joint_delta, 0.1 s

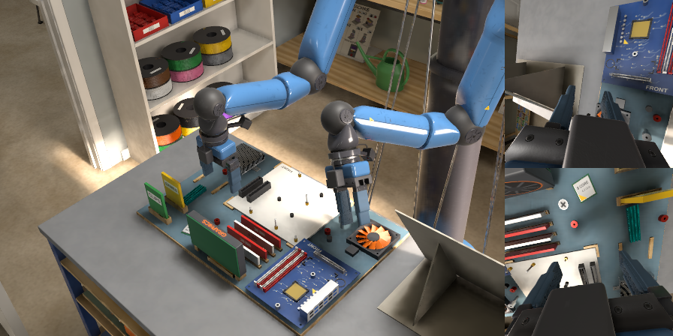R joints 3 24 85 0 -109 -3, 573 -244 121, 0 0 -100, 0 -100 0, 94. L joints -31 9 105 -39 -107 11, 499 121 155, 34 49 -80, -1 -85 -53, 44. Torso joints 790. Base. Camera 1266 711 1088, -50 -60 -63, -72 69 -9

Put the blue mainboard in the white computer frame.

R500498505500498500500 L499499502499499500500 B520507503
